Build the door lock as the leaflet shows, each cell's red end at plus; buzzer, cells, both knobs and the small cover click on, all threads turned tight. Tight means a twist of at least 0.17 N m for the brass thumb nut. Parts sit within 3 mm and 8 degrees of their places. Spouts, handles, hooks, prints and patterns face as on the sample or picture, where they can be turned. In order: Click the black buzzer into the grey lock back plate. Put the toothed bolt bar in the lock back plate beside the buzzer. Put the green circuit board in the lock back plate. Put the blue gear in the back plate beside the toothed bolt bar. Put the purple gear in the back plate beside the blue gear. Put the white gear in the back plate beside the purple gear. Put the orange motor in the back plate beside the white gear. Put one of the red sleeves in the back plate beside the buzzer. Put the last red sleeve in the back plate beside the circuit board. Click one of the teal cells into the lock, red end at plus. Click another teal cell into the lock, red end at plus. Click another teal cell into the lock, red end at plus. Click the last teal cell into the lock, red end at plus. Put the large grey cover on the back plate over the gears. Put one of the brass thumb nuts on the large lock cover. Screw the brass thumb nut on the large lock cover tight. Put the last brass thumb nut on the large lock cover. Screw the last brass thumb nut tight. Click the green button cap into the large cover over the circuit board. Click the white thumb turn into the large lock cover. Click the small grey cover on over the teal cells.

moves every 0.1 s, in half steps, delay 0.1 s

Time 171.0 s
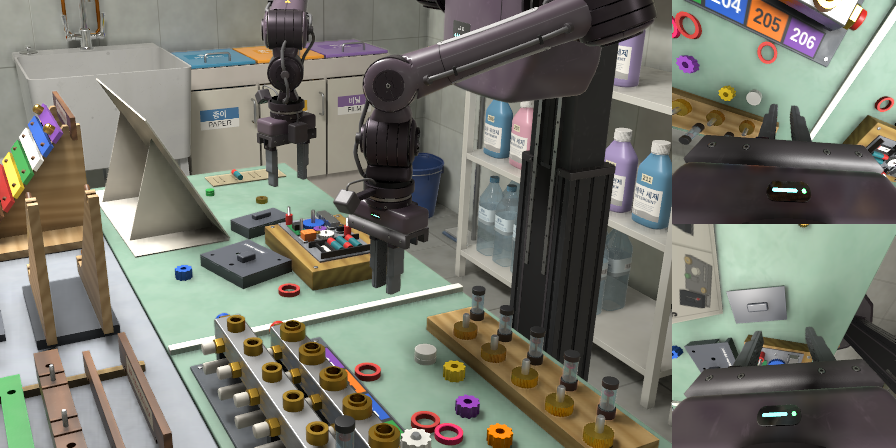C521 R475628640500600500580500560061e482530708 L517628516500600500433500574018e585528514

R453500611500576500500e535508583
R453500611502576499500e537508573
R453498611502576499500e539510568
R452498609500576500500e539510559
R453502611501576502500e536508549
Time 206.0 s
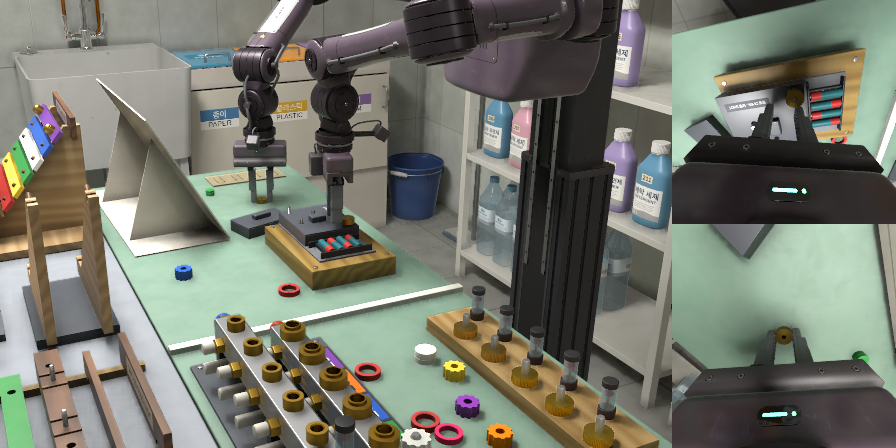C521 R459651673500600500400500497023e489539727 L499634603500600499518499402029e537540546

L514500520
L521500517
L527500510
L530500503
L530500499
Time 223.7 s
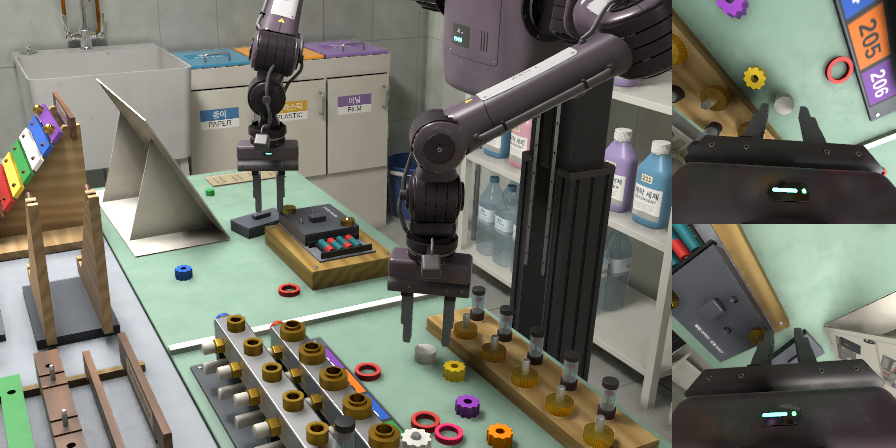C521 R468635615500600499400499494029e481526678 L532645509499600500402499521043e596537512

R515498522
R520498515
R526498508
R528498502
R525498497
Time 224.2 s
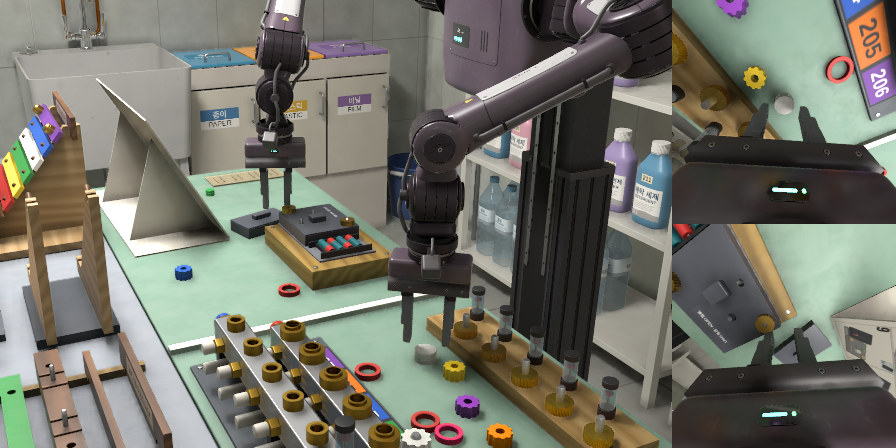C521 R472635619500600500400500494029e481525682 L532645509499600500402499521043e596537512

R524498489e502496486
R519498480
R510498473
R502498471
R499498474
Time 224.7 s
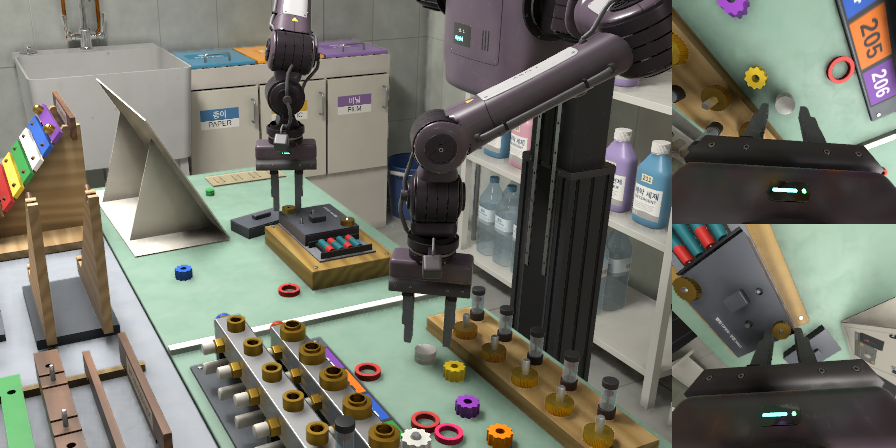C521 R477635616500600500400500494029e481525679 L532645508499600500402499521043e596537512

R498498477
R494498478
R489498481
R479498488
R474498497
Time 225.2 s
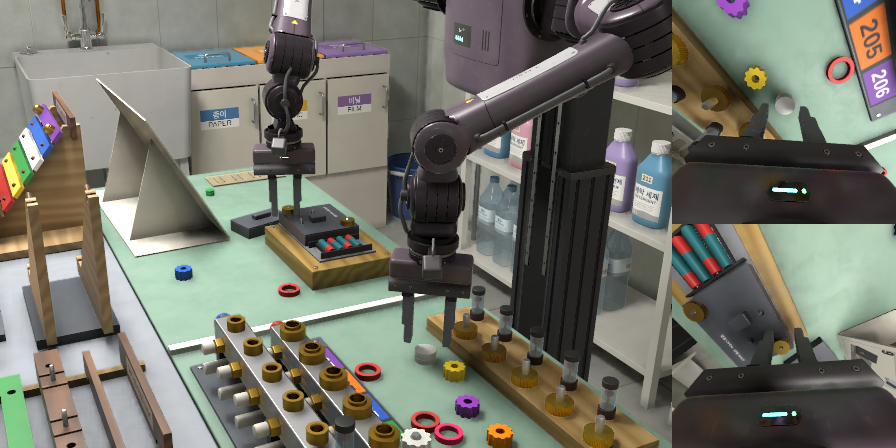C521 R476635609501600500400501494029e482526673 L532645508499600500402499521043e596537512

R473498504
R477498507
R482498513
R487498519
R495498527
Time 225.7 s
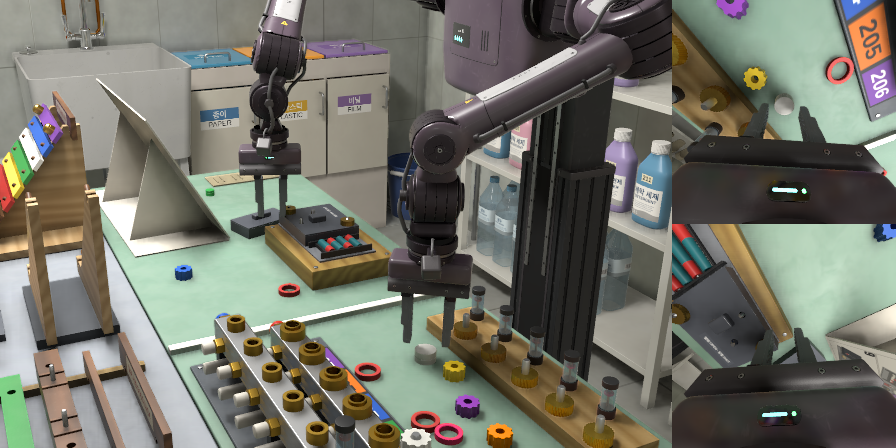C521 R469635610500600499400500494029e482526673 L532645508499600500402499521043e596537512

R500498529
R504498527
R504498527
R507498525
R515498522
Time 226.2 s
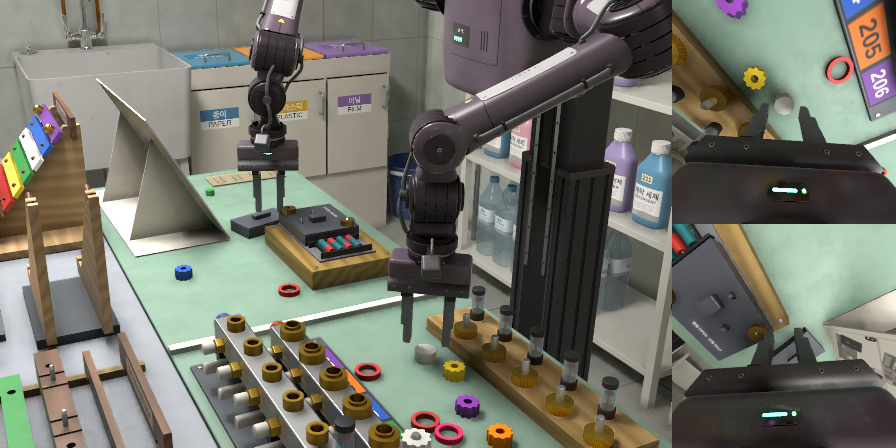C521 R468635616499600499400499495029e481525679 L532645508499600500402499521043e596537512

R521498517
R526498508
R528498502
R525498497
R521498488
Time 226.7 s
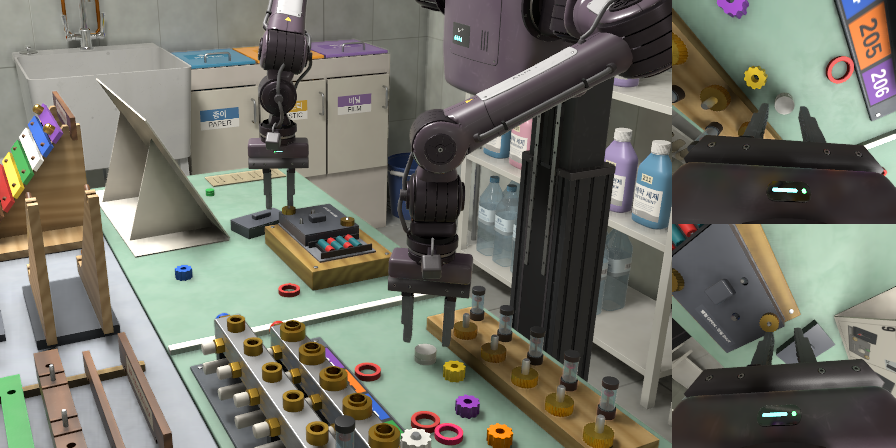C521 R473635620500600500400500494029e481525682 L532645509499600500402499521043e596537512

R517498481
R514496473
R510496473
R506498484
R504500500
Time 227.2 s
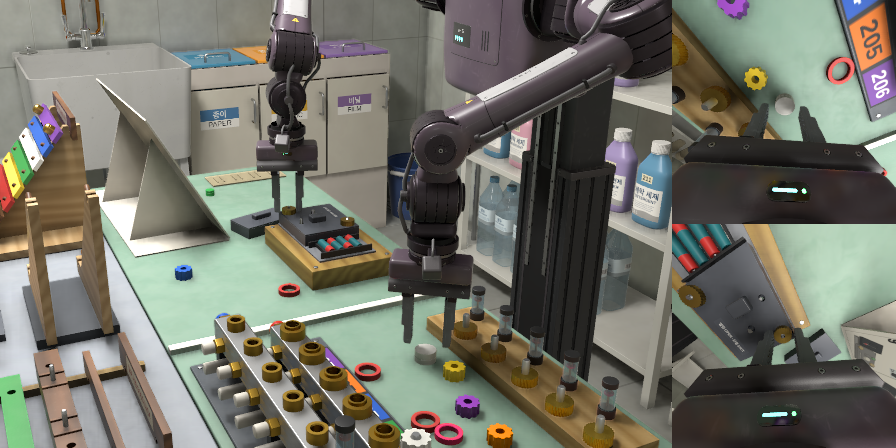C521 R477635614500600500400500494029e481525678 L532645508499600500402499521043e596537512

hold
R502498504500500500481
R501498502
hold
hold
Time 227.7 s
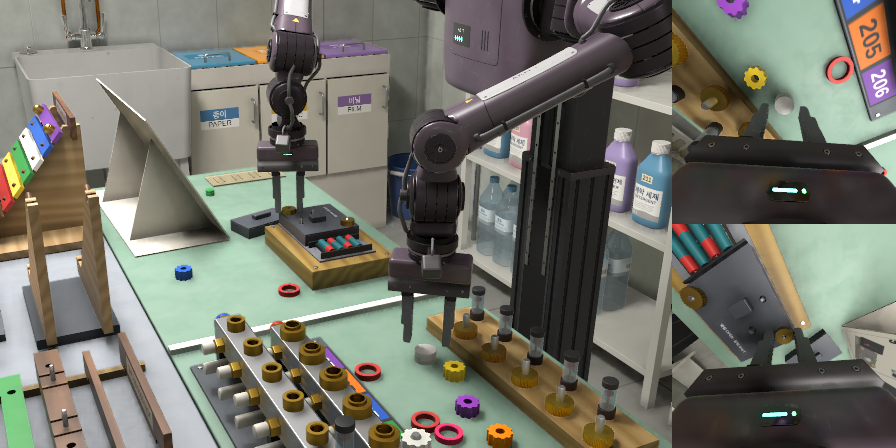C521 R477635614500600500400500494029e481525677 L532645508499600500402499521043e596537512

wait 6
R500500504
hold
hold
R500500504500530500500
R500500504500564500500
R500500504500588500500
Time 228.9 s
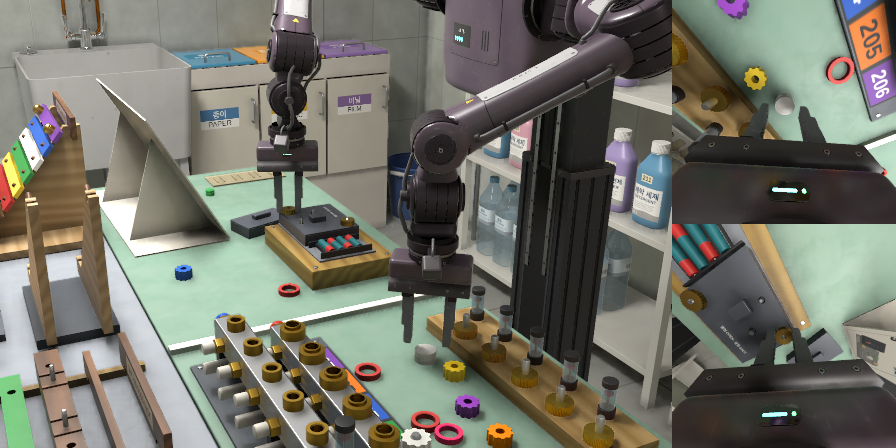C521 R477635614500600500400500503023e481526678 L532645508499600500402499521043e596537512

R500500504500604500500e495524509
R500500504500612500500
R500500504500612500500
R502500504500612500500
R502500504500612500500
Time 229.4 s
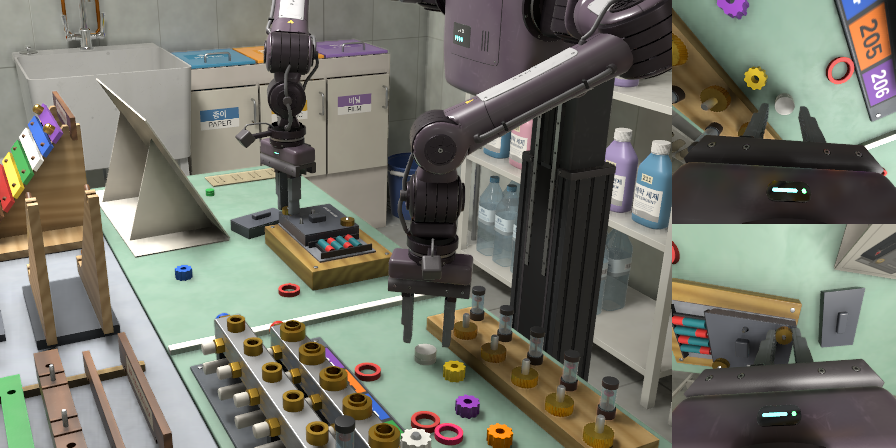C521 R477635614500600500445500583023e480533681 L532645508499600500402499521043e596537512

R502500504500612500500e499524503
R502500504500606500500e499512498
R502500504500580500500e502498495
R501500502500552500500
R501500502500540500500
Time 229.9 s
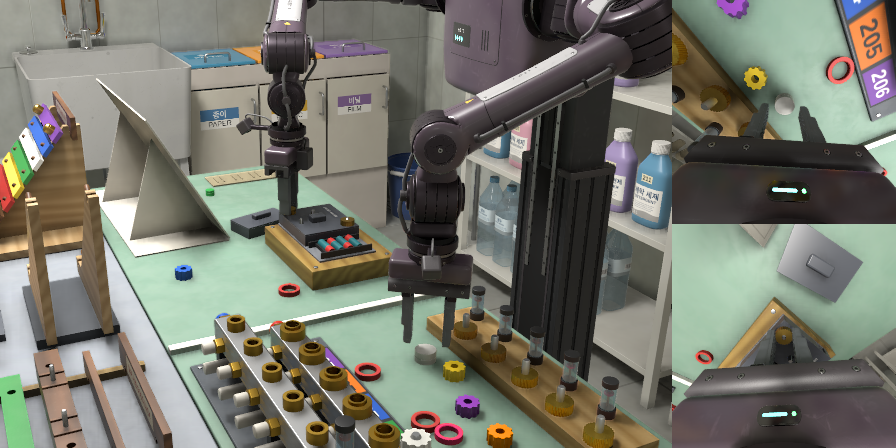C521 R477635614500600500537500593023e479538683 L532645508499600500402499521043e596537512

R501500502500536500500
R501500502500536500500
R501500502500536500500e501494493
R501500502500536500500e500486491 Le493500499
R501500502500536500500
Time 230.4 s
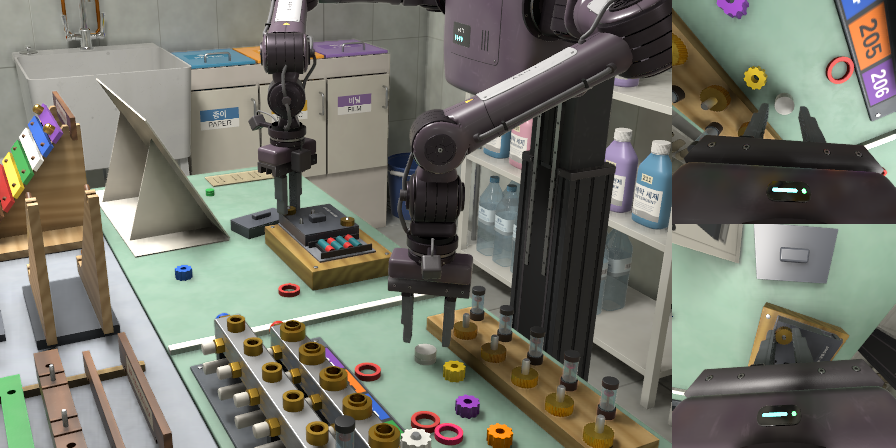C521 R477635614500600500568500574023e479538683 L532645508499600500402499521043e596537512

R501500502500538500500
R501500502500538500500
R501500502500536500500
R501500502499540498500e499492494
R501500502499568498500e499492494
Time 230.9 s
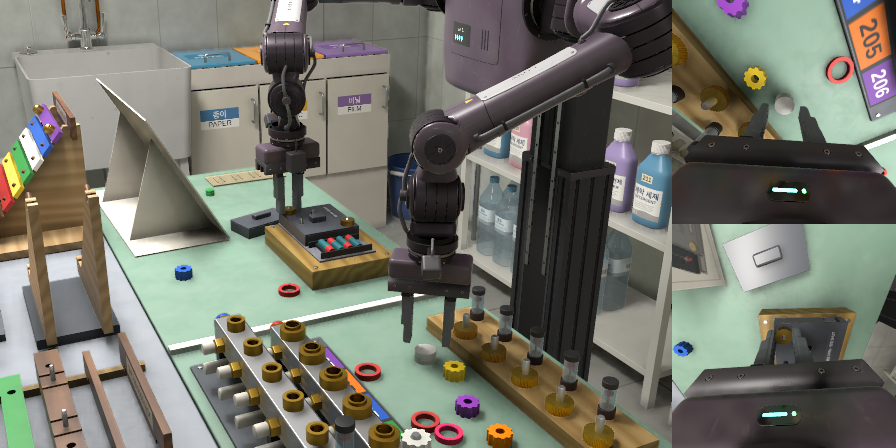C521 R477635614500600500589500545023e479540683 L532645508499600500402499521043e596537512

R501500502500596500500e499498494
R501500502500608500500e500504496
R501500502499612498500e500500496 Le495502503
R499500503499612498500e500502496 Le496502500
R499500503499606498500
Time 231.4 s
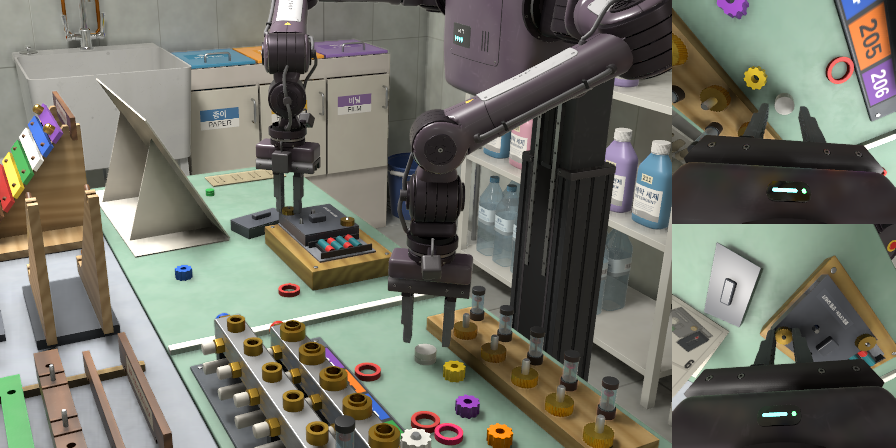C521 R477635614500600500592500462023e479538683 L532645508499600500402499521043e596537512

R501498502500468500500
hold
hold
hold
hold
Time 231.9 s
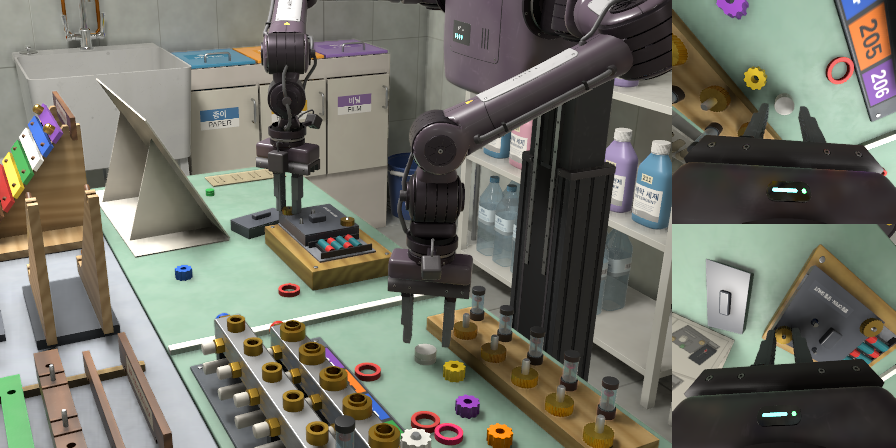C521 R477635614500600500589500454022e479538683 L532645508499600500402499521043e596537512

R502498504500514500500
R502498504500534500500
R502498504500548500500
R502498504500548500500
R502498504500532500500
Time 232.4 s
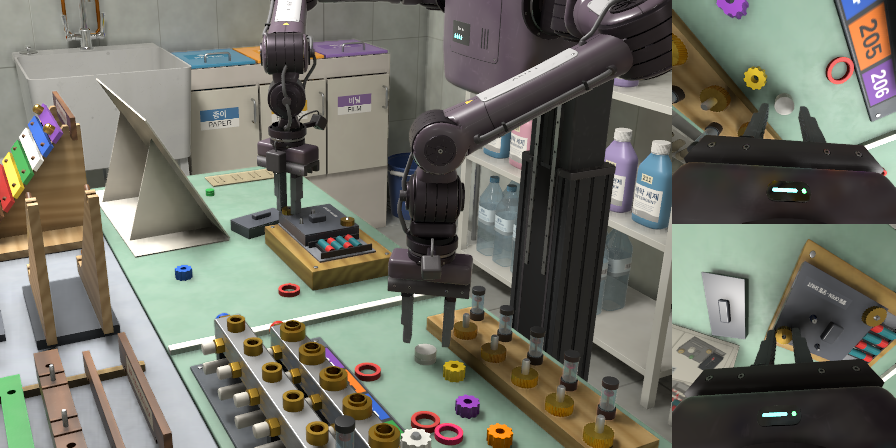C521 R477635614500600500579500439023e479539683 L532645508499600500402499521043e596537512

R501498502500516500500
hold
hold
R501498502498506501510
R501498502498506501506
hold
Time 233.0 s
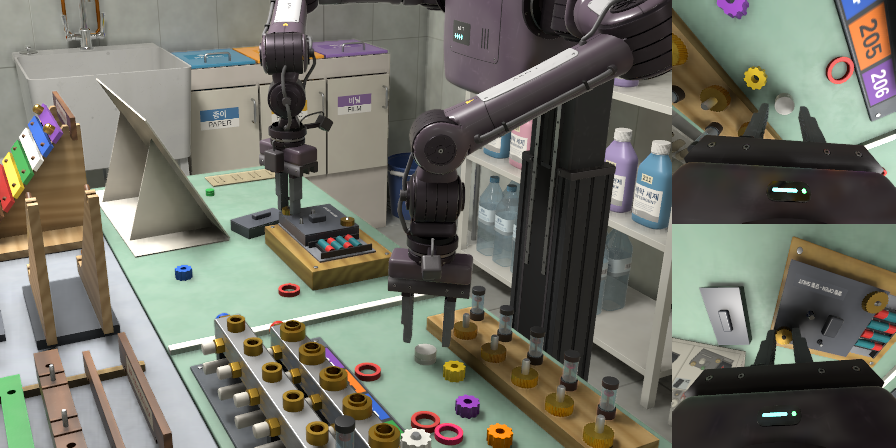C521 R478635614500600500571500430023e479540683 L532645508499600500402499521043e596537512

hold
hold
R502500504500504500500
hold
hold
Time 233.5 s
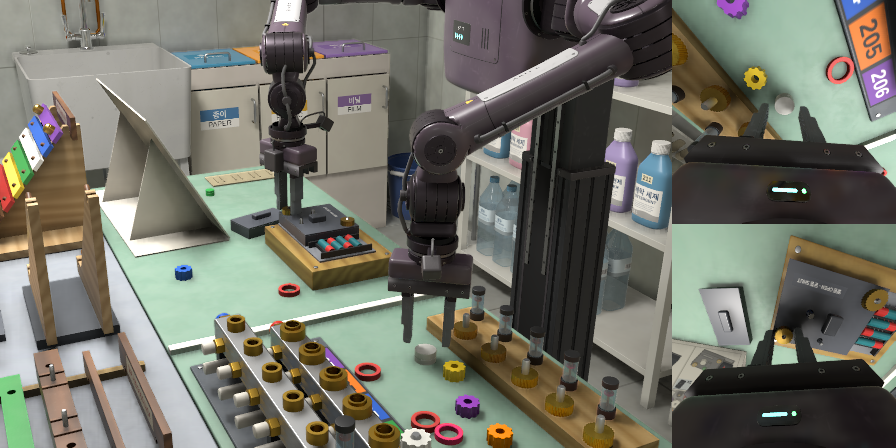C521 R477635614500600500570500428029e479540684 L532645508499600500402499521043e596537512

hold
R502490504e500486496
R500480504500498500500e500476496
R494474512500490500500e499466503
R487474524500478500500e500466513
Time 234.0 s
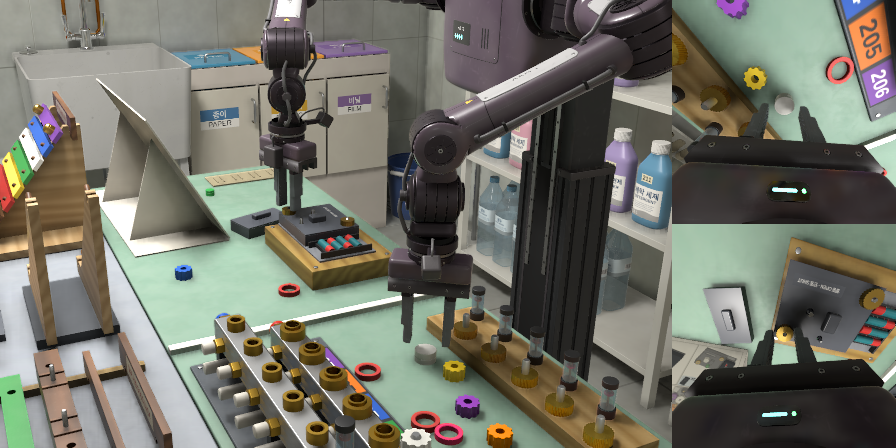C521 R477633615500600500571500429029e479538683 L532645508499600500402499521043e596537512

R469482548500450500500
R455494572500424500504
R444498588500410500500
R441500594500402500500e508472563
R438500593500400500500e510472555
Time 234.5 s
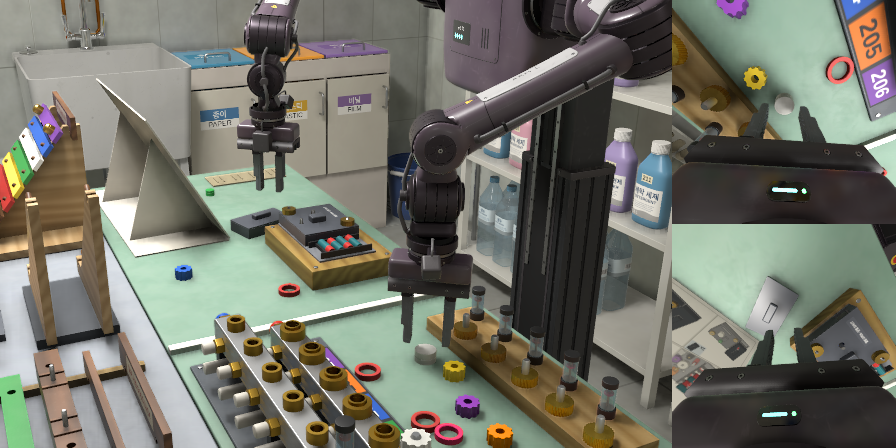C521 R466630632500600500599500484029e480530696 L532645509499600500402499521043e596537512

R438498593500400500500e512476549
R439498595500398500500e513480547
R439498595500398500500e513480538
R439502595500398500500e511484528
R440506593501400502500e509486520
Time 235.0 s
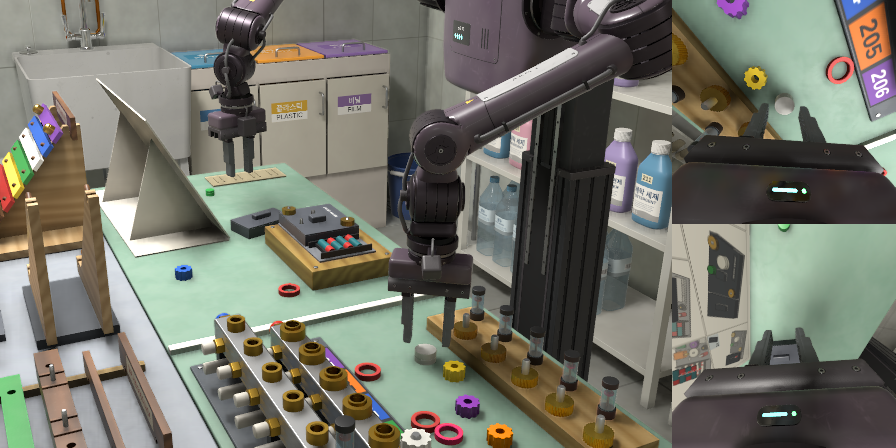C521 R448630657501600500570500571033e484523711 L532645508499600500402499521043e596538512

R441522590499404503500 L501498502
R443538586500406500500e498526510
R449552579500414500500e494550510
R457560569501426502500e492556502
R471550547501450502500e493546494
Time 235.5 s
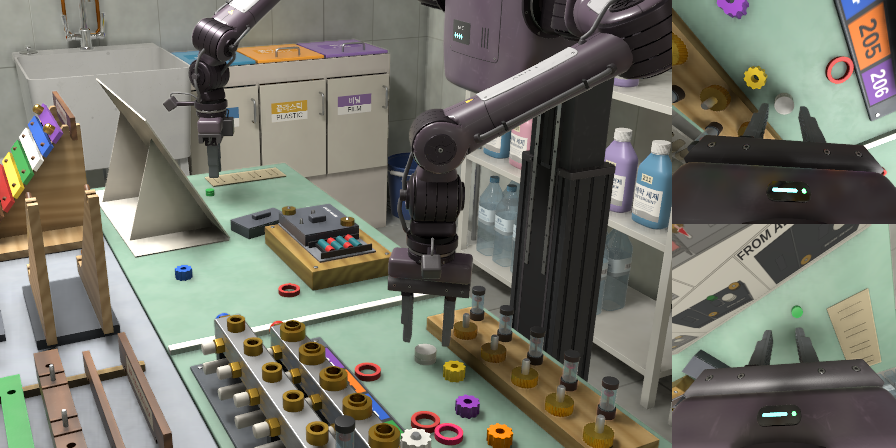C521 R433640680501600500492500600033e485526716 L532645509499600500402499521043e596537512

R488530521499476503500e496528495
R498512505498490501500e497516493
hold
hold
hold
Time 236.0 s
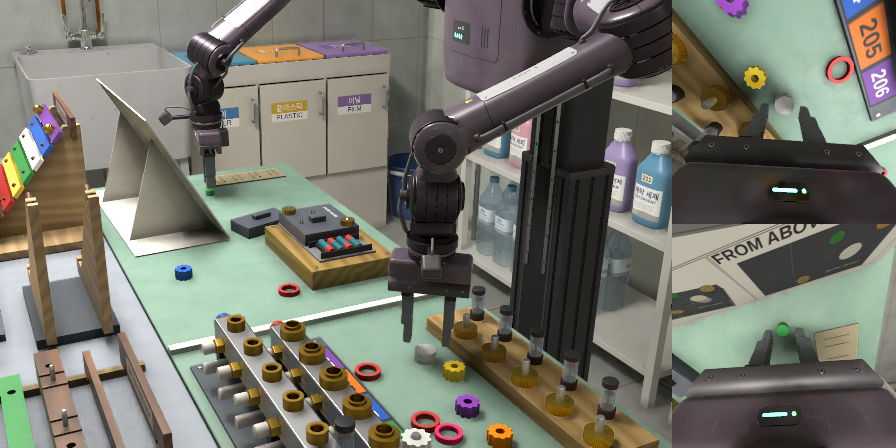C521 R430646685500600499474501596033e484533716 L532645509499600500402499521043e596537512

hold
hold
R504498500
R504498498
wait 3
R503502501
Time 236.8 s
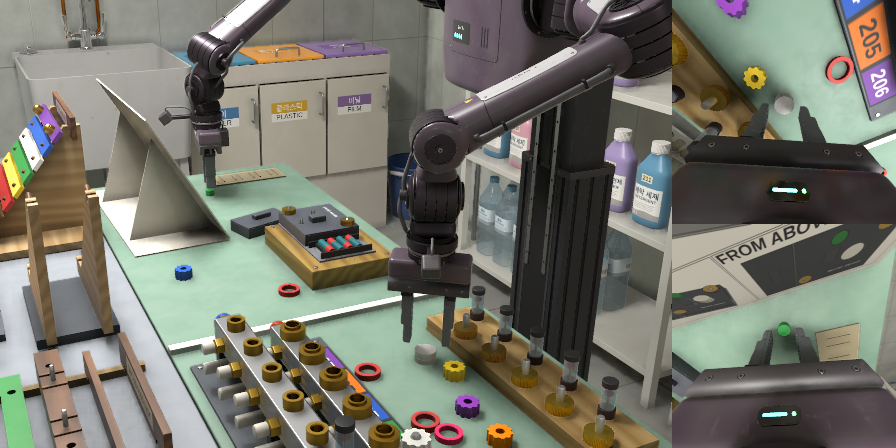C521 R430646684500600499474501597033e484533716 L532645509499600500402499521043e596537512

R502508499e497516493
R500516500e496528495
R502524504e495530494
R503520501e498524492
R502510499e495520494
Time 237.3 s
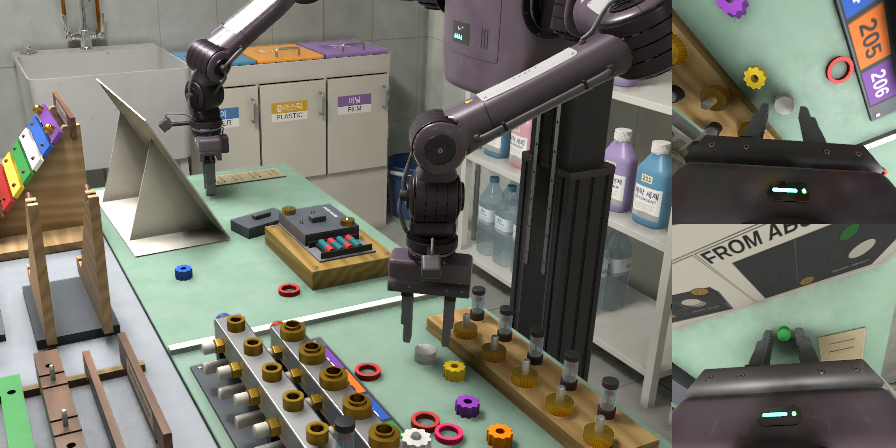C521 R430650685500600500474501597033e484537716 L532645509499600500402499521043e596538512

hold
R504500503
hold
R501498502501500502467
hold
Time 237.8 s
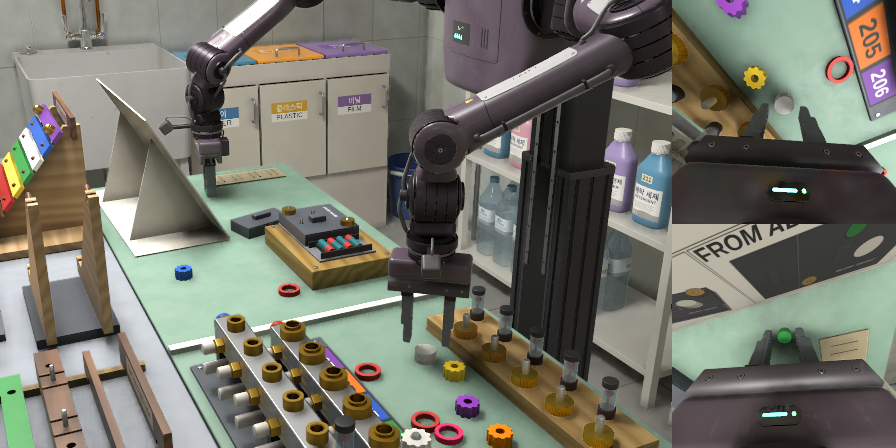C521 R430651684500600499474500597033e484539716 L532645509499600500402499521043e596537512

hold
hold
hold
hold
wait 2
R503492501
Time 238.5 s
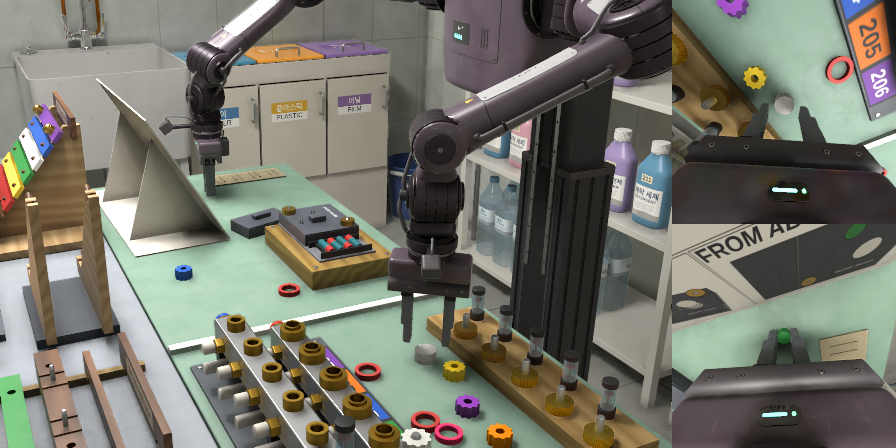C521 R430651684500600500474500597018e484539716 L532645509499600500402499521043e596538512

R504482498e501502502
R510462489e502496510
R523442474
R539430446
R554428422
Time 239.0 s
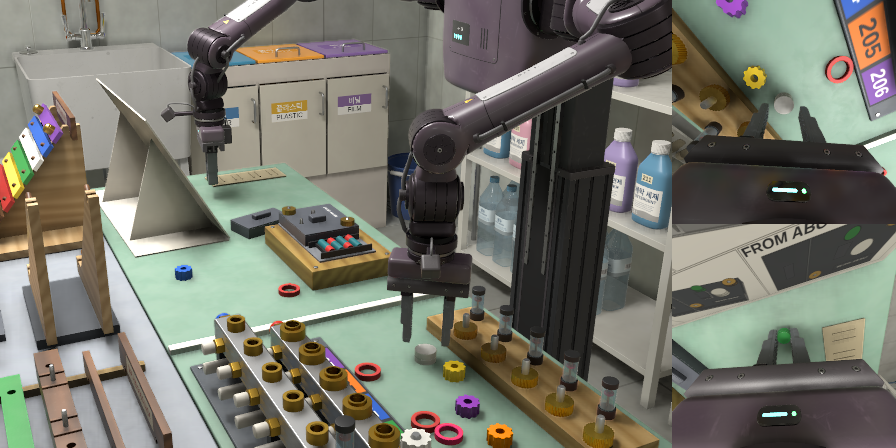C521 R433641680499600500474500597018e485537720 L531645509499600500402499521043e596538512

R562434407501500497500
R566444400e487470464
R568466400e484476452
R568484400e482492442
R568496401e482500438
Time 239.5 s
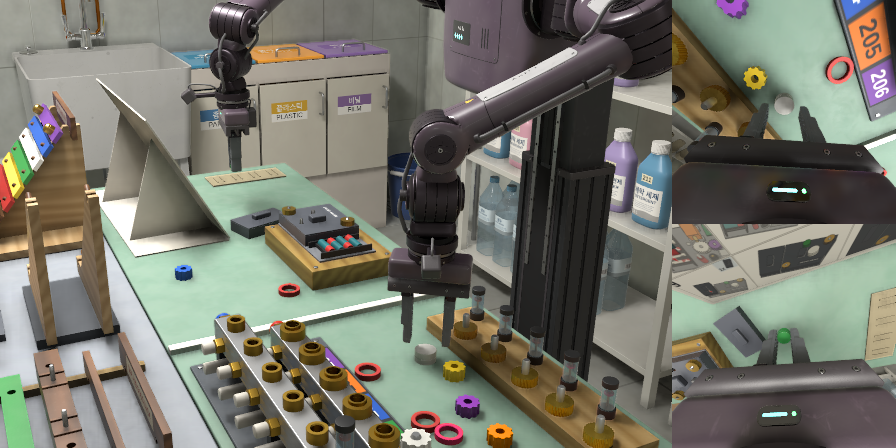C521 R450628653500600500474500597018e484529715 L532645508499600500402499521043e596537512

R567498402
R567498402
R567498402
R567500402
R565500403
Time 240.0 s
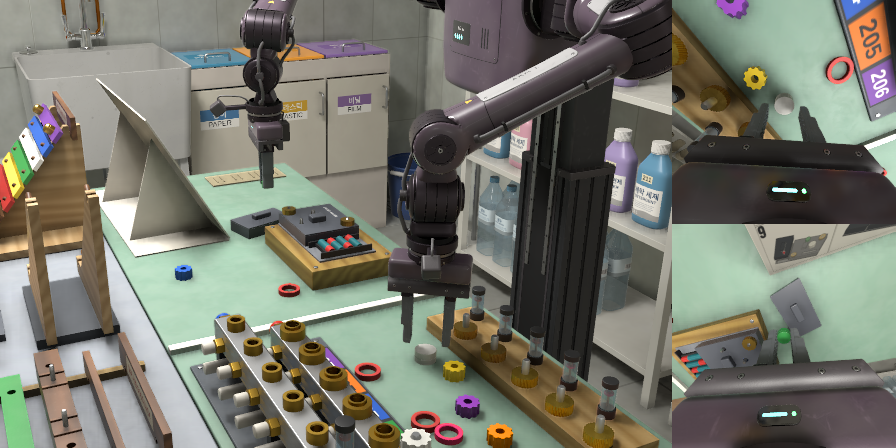C521 R468627625500600500474500597018e480530696 L532645508499600500402499521043e596537512

R564500406e507496406
R560500412e512496408
R544506435e513504430
R530514460e512514450
R514516482
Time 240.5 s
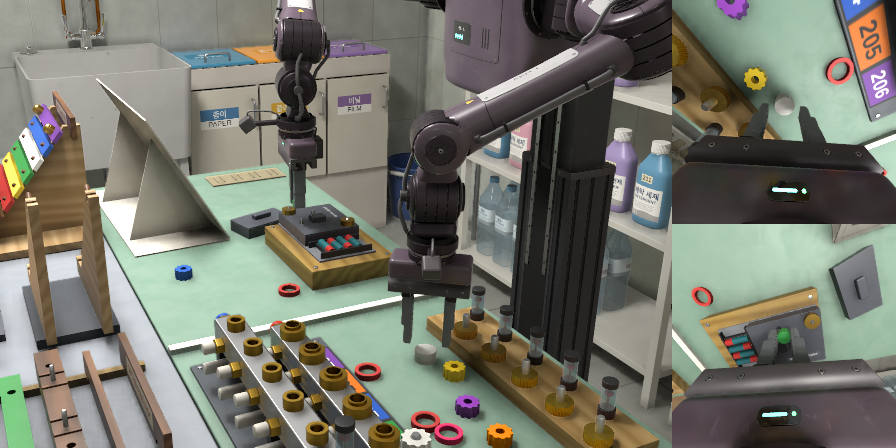C521 R483629603500600501474499597018e482531672 L532645508499600500402499521043e596537512

R505512496
R500508504
R500502504
hold
hold
hold
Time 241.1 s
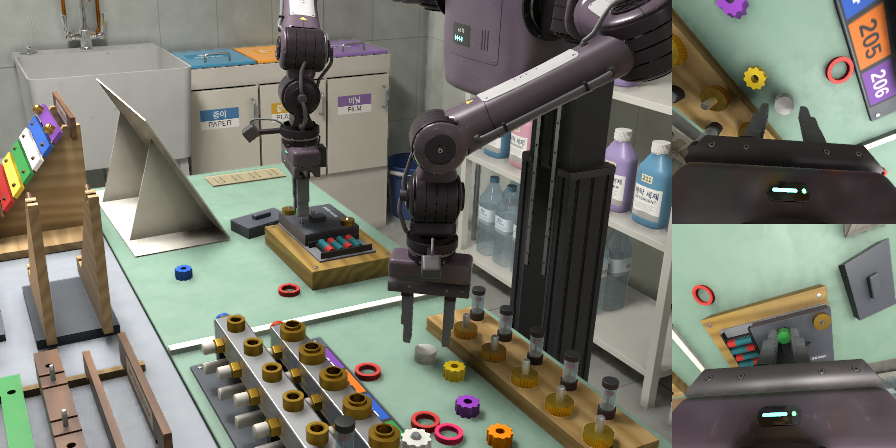C521 R484631601500600500474500597018e482533670 L532645508499600500402499521043e597538512

hold
R500498504
hold
hold
R502500504
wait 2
R502500504 L500502500
R502502504 L499508498
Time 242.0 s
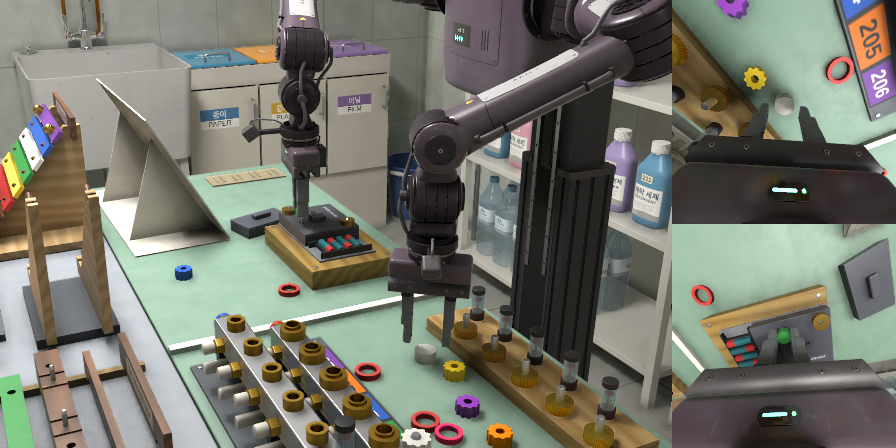C521 R484631601500600500474500597018e482533670 L532645508499600500402499521043e597538512

R502508504 L500518500
R501514502 L501524502
R501516502 L501520502
R502514504 L501510502500500500467
R502510504 L502504504
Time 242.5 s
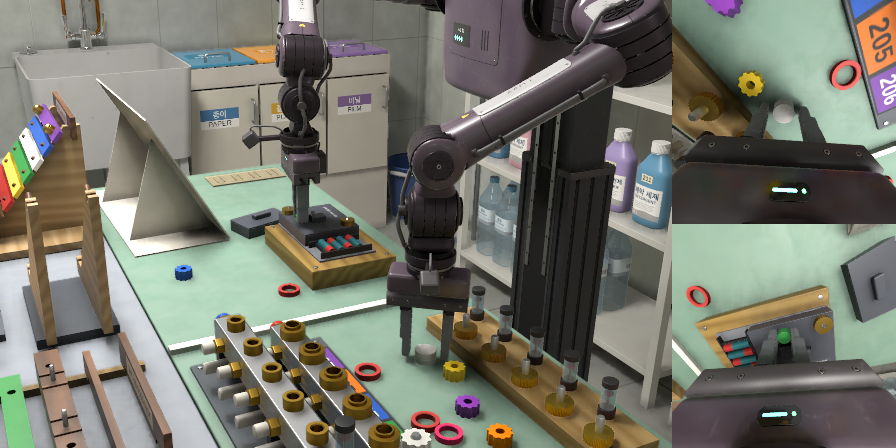C521 R484635601500600500474500597018e482535669 L531650508499600500402499521043e594540512

hold
hold
hold
hold
hold
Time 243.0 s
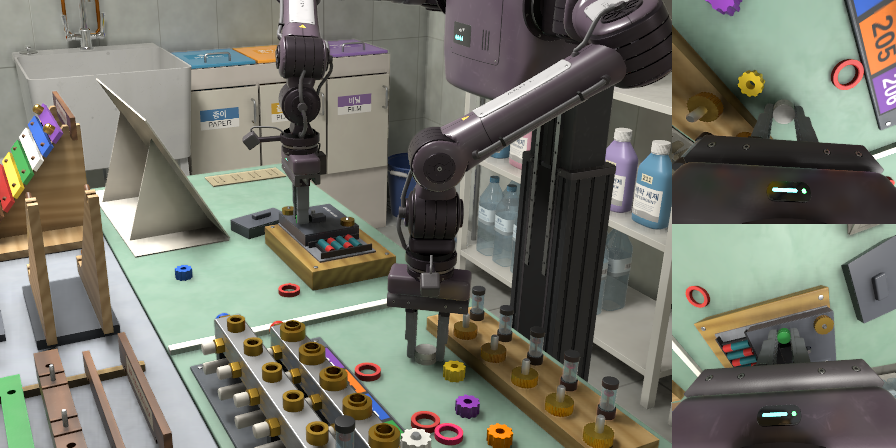C521 R484635601500600500474500597018e482535669 L531651508499600500402499521029e594540512

hold
hold
R502504504
R502500504500500500510
R502500504500500500505
L501498502
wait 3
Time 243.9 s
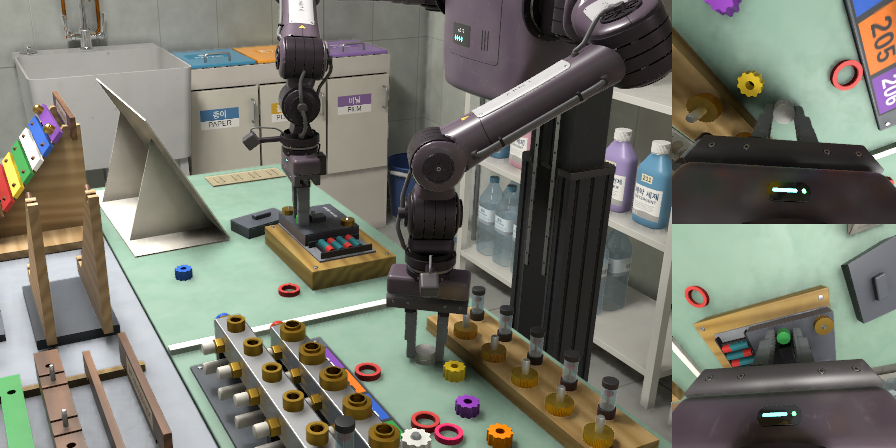C521 R484635602500600500474500597023e482535669 L531651508499600500402499521029e594540512

hold
hold
R501490502 L501490502
R499480503 L500480504
R497470508 L495460518
R493466519500498500500 L489442534498498501500e500476500
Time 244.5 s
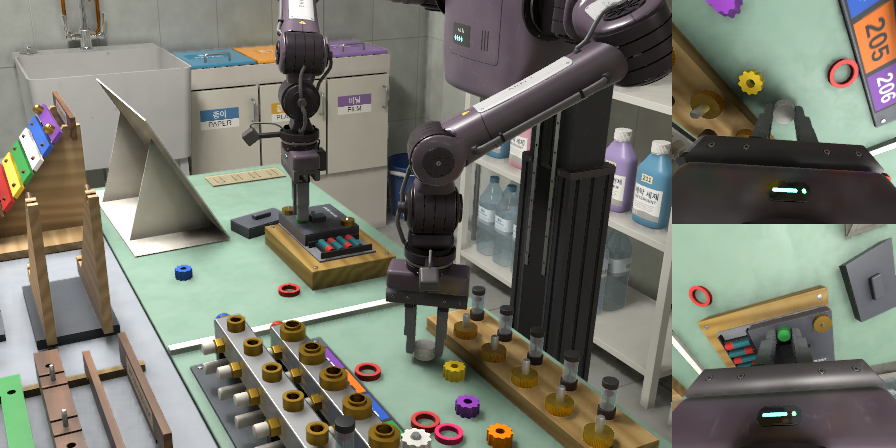C521 R483632601500600500474500596023e482534670 L531648508499600500402499521029e595539512

R479474545500492500500 L477430564500494500500
R463490573500486500500 L466428591499492498500
R451500594500482500500 L458436608499492498500
R443498604500480500500 L455448612500490500500
R444498606500480500500 L455468612502490499500e424488516
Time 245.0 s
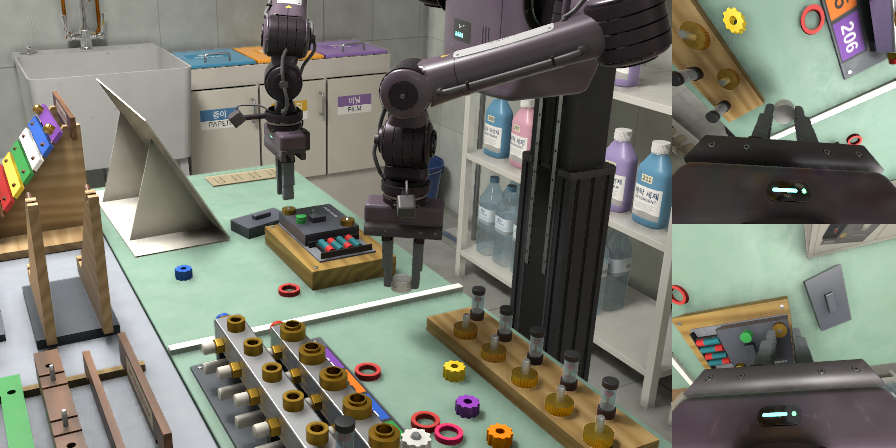C521 R474628619500600500463500593023e480529684 L522630530499600499401499515029e591534513

R446498605500480500500e507490585 L457486611502492499500e415490520
R446498605500480500500e511488579 L457494611500492500500e412498528
R444498606500480500500e514488573 L456498614500490500500e405504538
R445500608500480500500 L456500614500490500500e404506545
R445498603500480500500 L456500614501490502500e405490556
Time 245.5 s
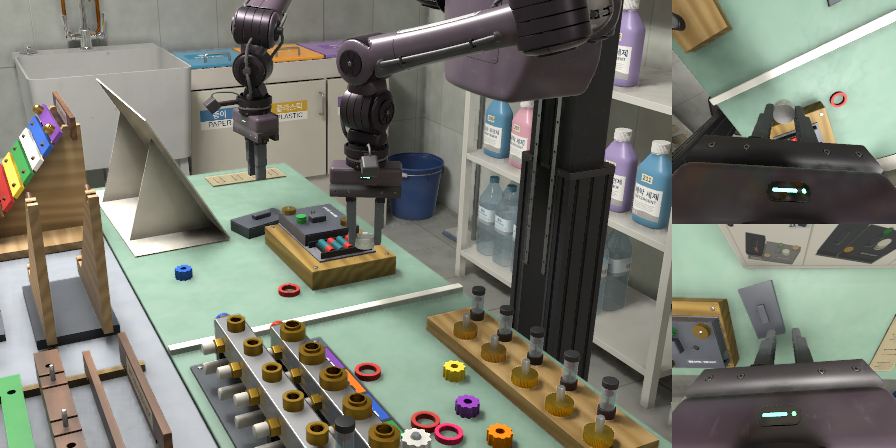C521 R458628648500600500446500584023e482526708 L510627560500600499400500506029e568532519

R453498588501482502500 L455498612501490502500e407486566
R464500570501486502500 L456498609500490500500e412484575
R479500541500492500500 L458498608500492500500e419490580
R493496514500496500500 L458498608501492502500e428500582
R500496500 L457500606501490502500e436508585
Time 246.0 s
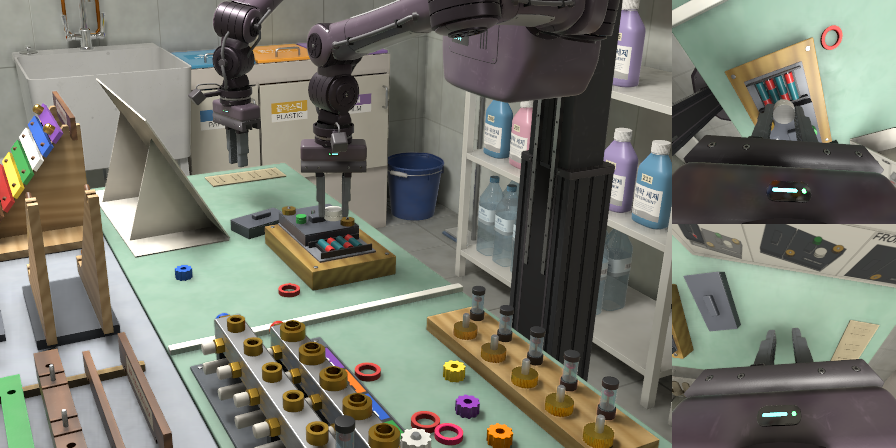C521 R448628666500600499436501576023e487526721 L497627592500600499400500497029e544529538

L463500599500492500500
L472502577500494500500
L484510550501496502500
L491514524
L500514504
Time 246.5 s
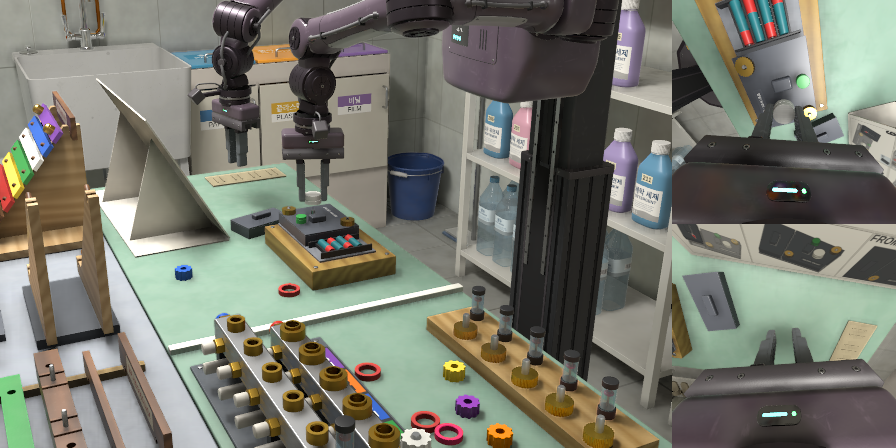C521 R448628667500600499435500576023e487526721 L489629613499600499400499491029e531532558

R504498498
L503502496
hold
hold
hold
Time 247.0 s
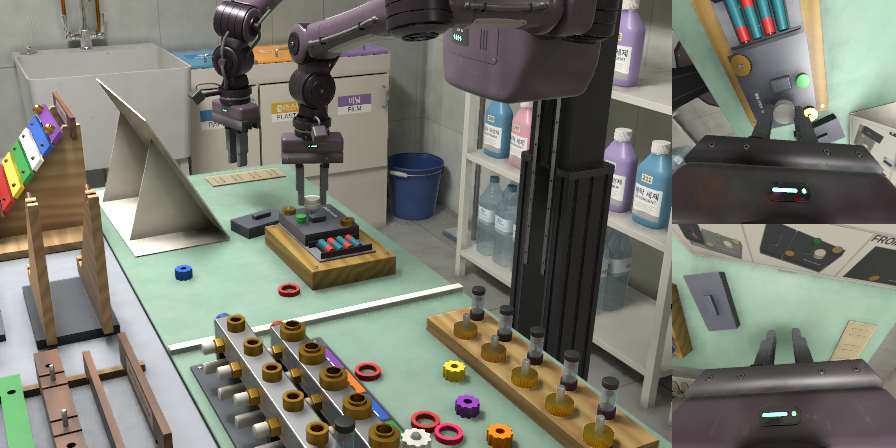C521 R448628666500600500435500576023e487526721 L488631613499600500400499491029e530534558

hold
hold
R505496496 L505498496
hold
hold
hold
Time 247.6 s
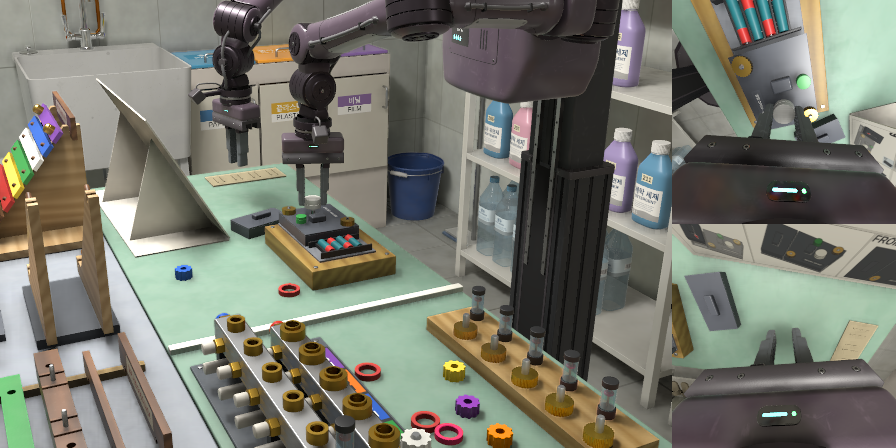C521 R448628666500600500435500576023e487526721 L489631612499600500400499491029e531534558

L502500499
L504502498
L504508498
L504514498
L502516499
L503514501502500499500
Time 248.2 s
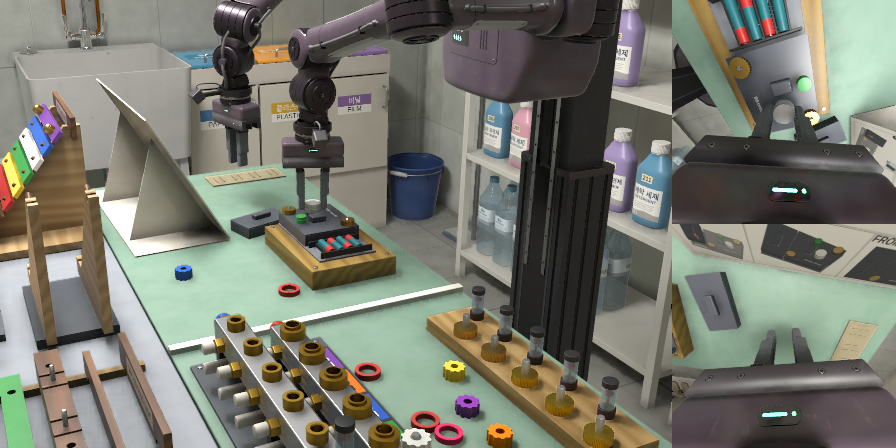C521 R448628666500600499435500576023e487526721 L489633612499600499400499491029e530535558

L502510499
L502508499500500500500
hold
hold
L502512499
L502518499
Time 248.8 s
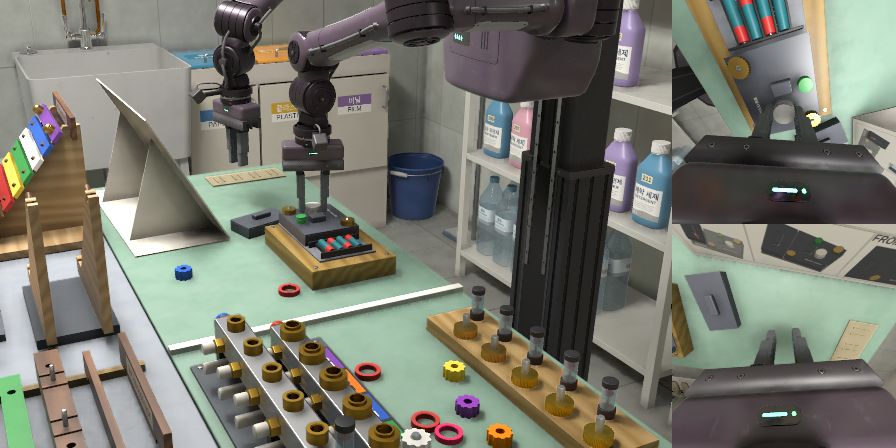C521 R448628666500600499435500576023e487526721 L489634612500600500400500491029e530536559

L502524499
L502530499
L502532499
hold
hold
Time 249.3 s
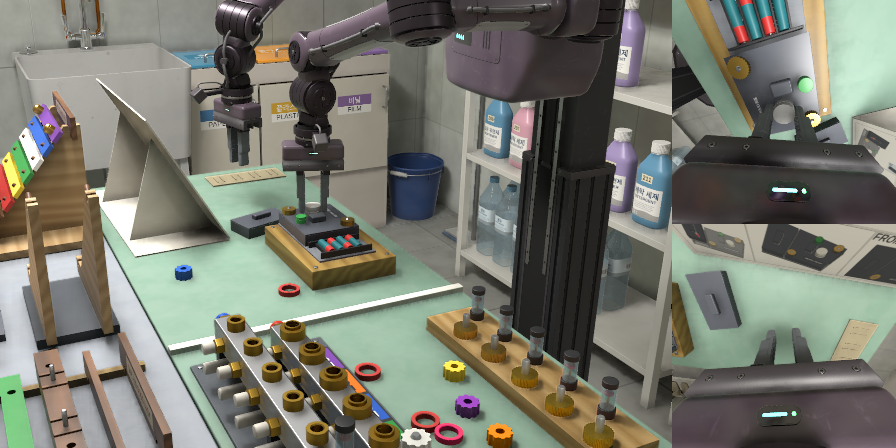C521 R449628666500600499435500576023e487526720 L489634612499600500400499491029e530536559

L502534499
L502534499
R499500498
hold
hold
hold
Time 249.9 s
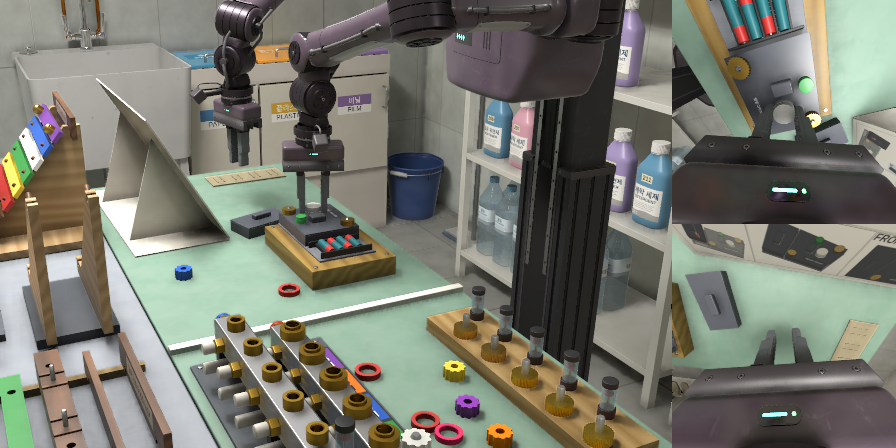C521 R449628666500600499435500576023e487526720 L489634612499600500400499491029e530536559

L502526499
L502518499
L502508499
L502502499500500500510
L502500499500500500506
hold
